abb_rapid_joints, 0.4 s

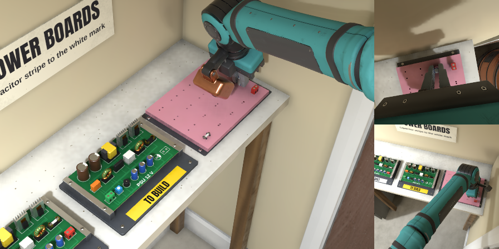R joints 11 13 99 -21 62 -100, 763 -213 17, 5 -33 -94, -99 -14 0, 11. Camera 173 539 873, 48 -48 -73, -68 -73 3
MoveAbsJ [11.4,13.0,99.3,-20.8,62.4,-100.4], vmax, fine, tool0;
g_MoveTo 11.1;

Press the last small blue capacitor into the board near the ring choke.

MoveAbsJ [10.8,12.9,98.4,-20.9,64.7,-96.8], vmax, fine, tool0;
g_MoveTo 0.0;
